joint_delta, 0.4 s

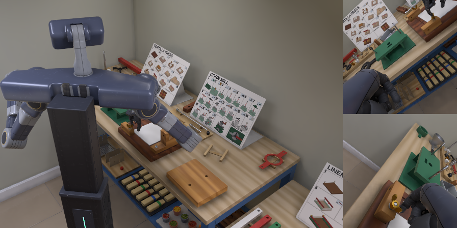R joints 58 41 -94 103 41 -60 -1, 447 -82 93, 1 0 -100, 71 70 1, 27, tips 15 19 124, 14 79 126, 6 44 74, -10 40 66, -21 39 59. L joints 82 39 -48 102 69 -104 -50, 389 367 206, 0 0 -100, -70 71 0, 9, tips 18 -30 107, 18 -64 108, 7 -44 74, -10 -40 66, -21 -39 60. Torso joints 691. Base. Camera -1055 -440 1172, 83 9 -54, 12 -99 1

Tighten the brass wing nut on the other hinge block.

R535485467531478491509496t500500500i501491499m500500500r500500500l500500500 L500500500500500500500501t500500501i500500500m500500500r500500500l500500500 B500500500
